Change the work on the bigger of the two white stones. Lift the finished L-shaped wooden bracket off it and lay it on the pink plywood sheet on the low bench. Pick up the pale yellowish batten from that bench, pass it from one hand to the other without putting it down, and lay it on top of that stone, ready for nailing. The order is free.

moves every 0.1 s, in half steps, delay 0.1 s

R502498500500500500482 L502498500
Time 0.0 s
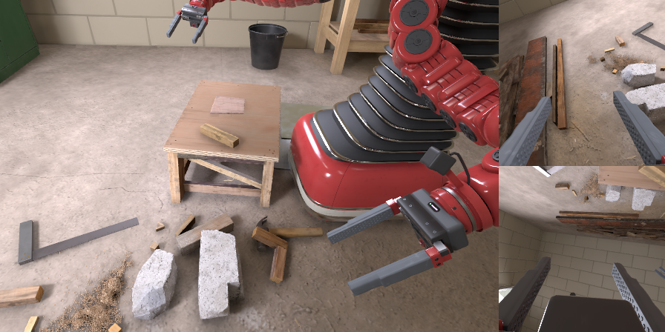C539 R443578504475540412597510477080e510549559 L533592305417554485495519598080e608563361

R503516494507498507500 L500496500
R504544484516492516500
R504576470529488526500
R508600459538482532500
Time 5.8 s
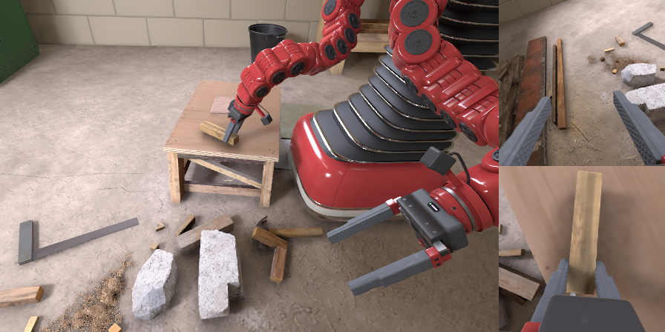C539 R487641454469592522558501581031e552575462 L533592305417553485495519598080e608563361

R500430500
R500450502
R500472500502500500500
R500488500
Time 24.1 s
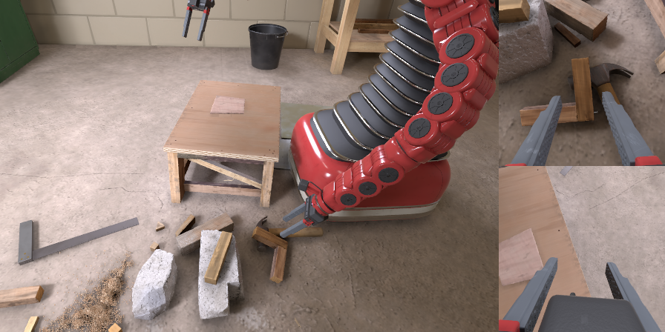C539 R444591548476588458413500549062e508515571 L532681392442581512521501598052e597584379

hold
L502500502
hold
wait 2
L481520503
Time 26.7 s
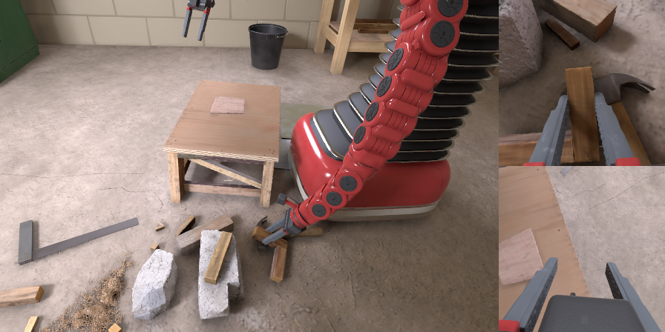C539 R444591548476588458413500549062e508515571 L519697394442580512521500598031e576596389

L500432502
L502424502
L501426504
L504446503
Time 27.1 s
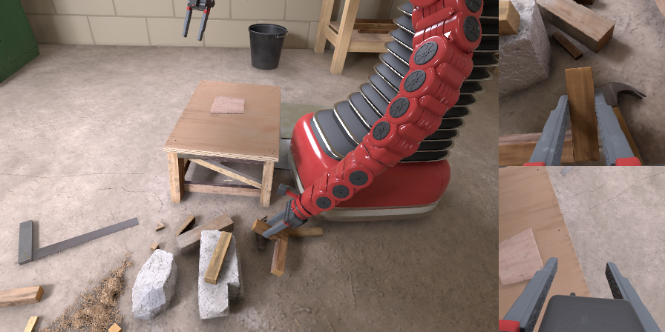C539 R444591548476587458413500549062e508515572 L519688394442581511520501598031e582589383

hold
hold
hold
L500496502
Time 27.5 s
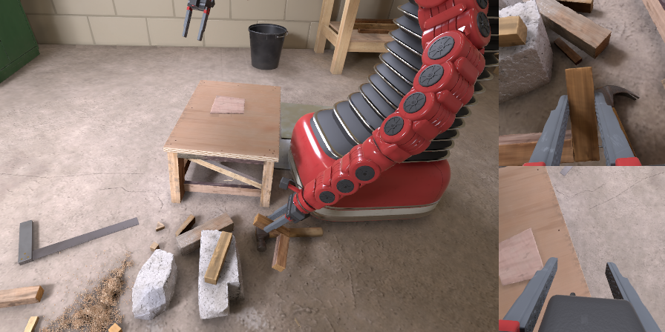C539 R444591548476588458413500549062e508515572 L519682394442580512521500598031e586585381

hold
hold
L497466504
L493434509
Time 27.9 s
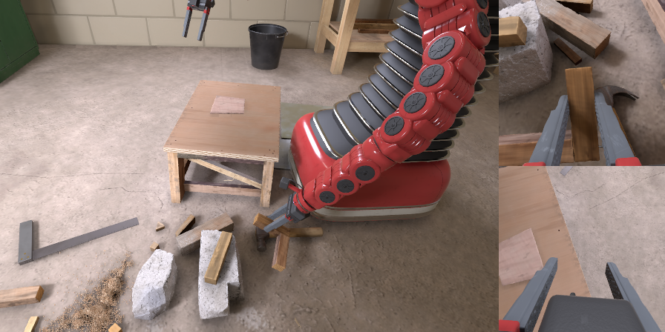C539 R444591548476588458413500549062e508515571 L519682394442580512521500598031e586585381

L483406524498502502500
L472398539498504500500
R500500500 L460394555496506499500e506456527
L451394566496508499500e497464534
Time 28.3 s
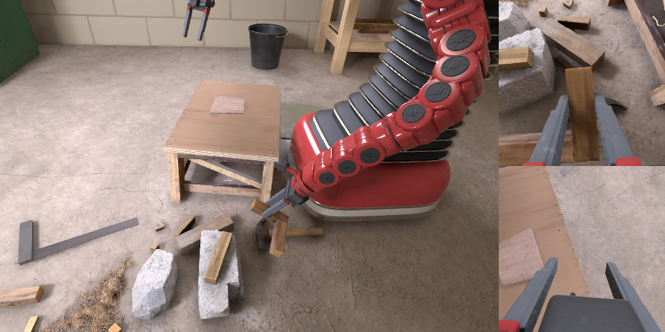C539 R444591548476587458413500549062e508515571 L516667399442581511521502598031e592580383

L445394573494510499500e492482545
L443394575494510499500e487494551
R502498500 L441392577494512501500e472496545
L440394581496516501500e453488532
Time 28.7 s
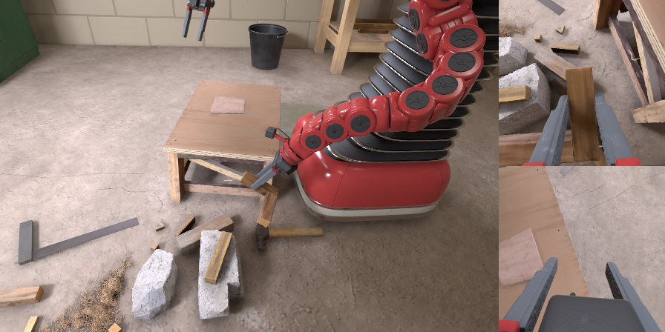C539 R444591548476588458413500549062e508515571 L508652409443581510525505597031e592576391

L445402591496522499500
L453410605497528495500
L463426618499536494500
L472434629499544492500
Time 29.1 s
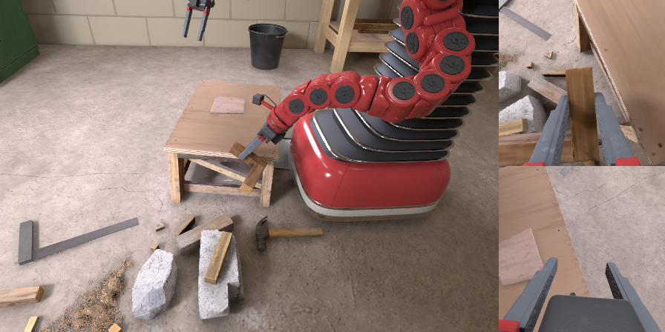C539 R444591548476588458413500549062e508515571 L498634426445582515537508593031e583574396

L485454637499552490500
L496466643500558488500
L506478648500562486500
L514490645498564484500
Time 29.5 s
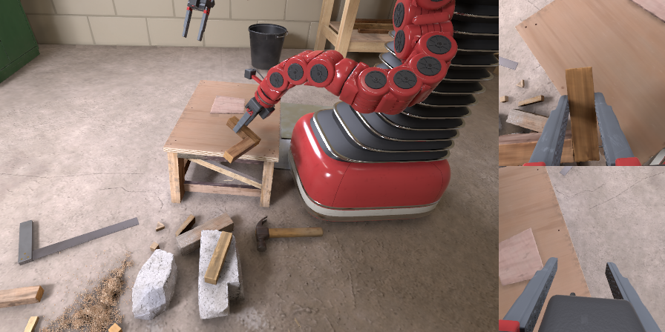C539 R444591548476588458413500549062e508515571 L495627449457585530563505577031e568570400

L512496645496562485500
L514500645494560485500
L508500644491552489500
L507504642487546488500e412502627
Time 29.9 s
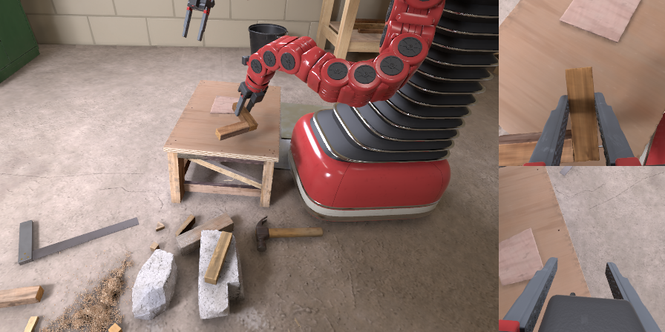C539 R444591548476588458413500549062e508515571 L497627473478589540587499550031e551570410

L499506639485538492500e422500641
L497508639483534494500e433494652
L489508638482526498500e446486660
L483510635480520499500
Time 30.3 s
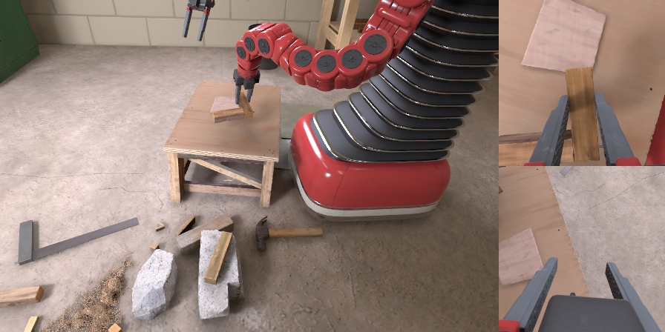C539 R444591548476588458413500549062e508515571 L497629494491592538595496531031e536570432

L480510630480514501500
L479508624481510503500
L481506608483508506500
L484506589485506506500
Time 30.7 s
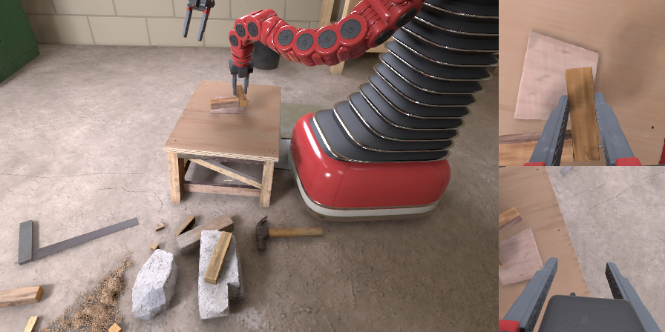C539 R444591548476588458413500549062e508515571 L494631517497596528598496521031e530565462

L490502557489504505500
hold
L495496507
hold
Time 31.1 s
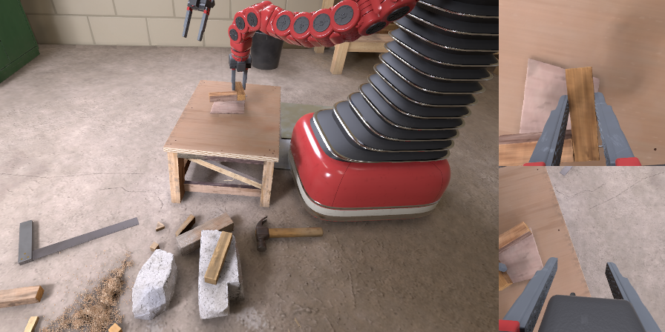C539 R444591548476587458413500549062e508515571 L492633529497598522598499518031e530560480

hold
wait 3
L498496498
hold
hold
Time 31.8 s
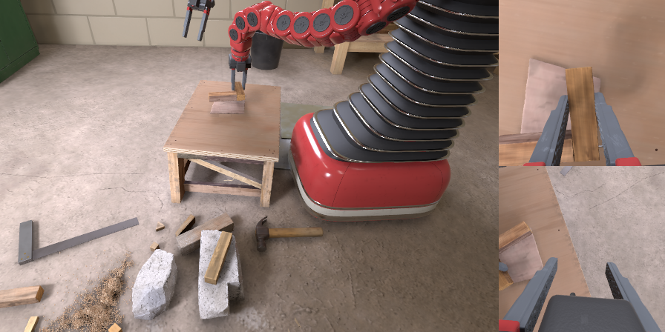C539 R444591548476587458413500549062e508515571 L491633529496598522598500518031e530560481

hold
L500516498498500500500
L498536500496500499500
L500546500
L500542500
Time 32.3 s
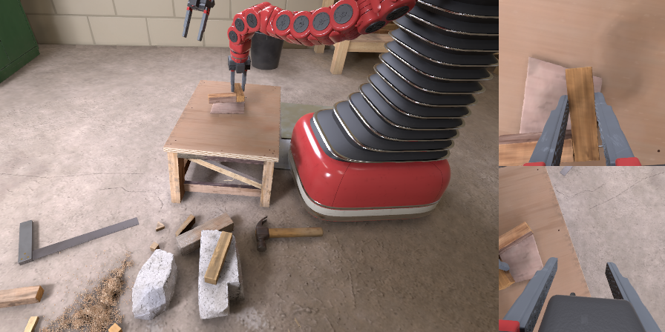C539 R444591548476587458413500549062e508515571 L491635529497598521598499518031e530559482

L498534500
L500528498
L500518498
L500508500500500502525
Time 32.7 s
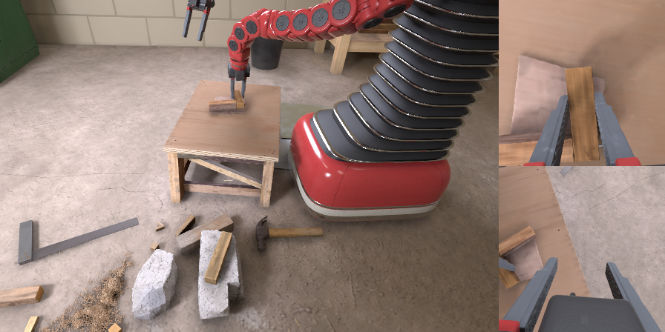C539 R444591548476587458413500549062e508515571 L491642529497598520598499518031e530560486

hold
hold
L502500498
hold
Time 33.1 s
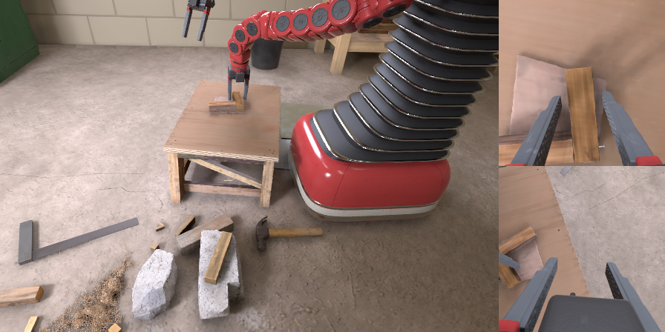C539 R444591548476587458413500549062e508515571 L491644529496598520598500518052e531560486

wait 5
L502498500
hold
hold
L501472496
L501446490
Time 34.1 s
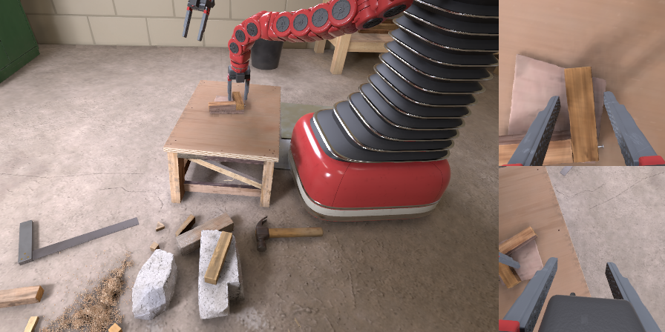C539 R444591548476587458413500549062e508515571 L491644529497598520598500518056e531561486

L502418486
L502404484
L504400482
L504398482
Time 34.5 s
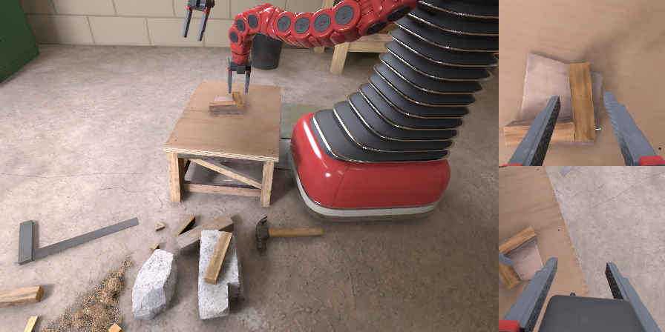C539 R444591548476587458413500549062e508515571 L491635527496598520598500518056e530560479

L504410482
L502424486
L501450490
hold
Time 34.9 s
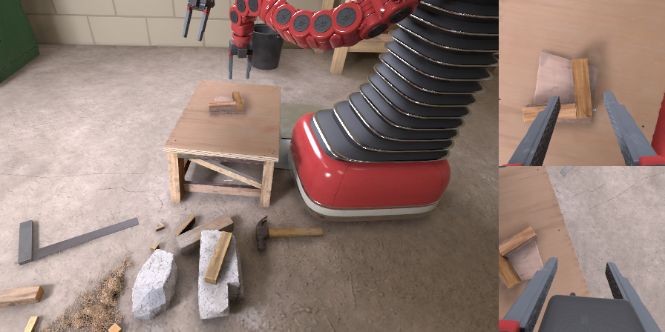C539 R444591548476587458413500549062e508515571 L492617524495598520598501518056e528554473

hold
hold
hold
hold
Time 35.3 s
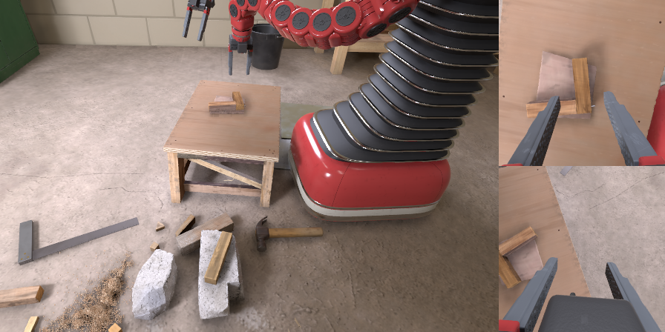C539 R444591548476587458413500549062e508515571 L492614524496598520598500518056e527553473

hold
hold
hold
hold
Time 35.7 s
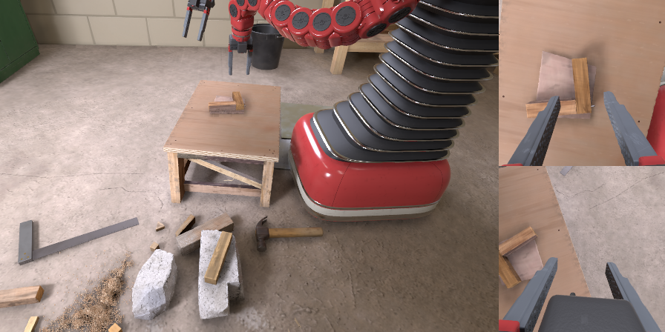C539 R444591548476587458413500549062e508515571 L492614524497598520598500518056e527553473

hold
hold
hold
hold
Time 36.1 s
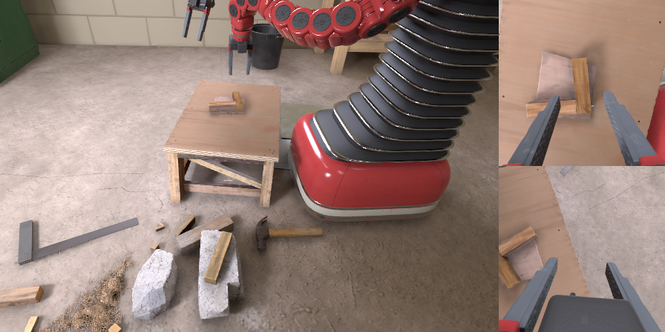C539 R444591548476587458413500549062e508515571 L492614524497598520598500518056e527553473

done
